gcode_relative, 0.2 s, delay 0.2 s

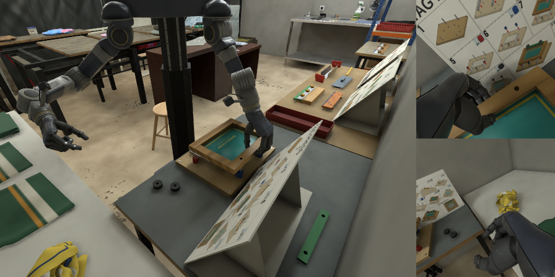R 511 -301 141, 0 82 -57, 100 0 0, 25, tips 15 19 124, 15 74 125, 7 44 74, -10 40 66, -22 39 60. L 551 281 97, -2 -15 -99, -74 -66 12, 24, tips 14 -25 124, 21 -65 126, 4 -65 126, -13 -64 122, -28 -60 110. Base. Camera 1129 81 561, -82 6 -58, 8 100 -1

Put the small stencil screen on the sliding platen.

T1 G91 G1 X0.0 Y0.0 Z0.0 A0.0 B0.0 C0.0 S24.6
T2 G91 G1 X-1.0 Y-0.3 Z-4.8 A0.0 B0.0 C0.0 S9.1
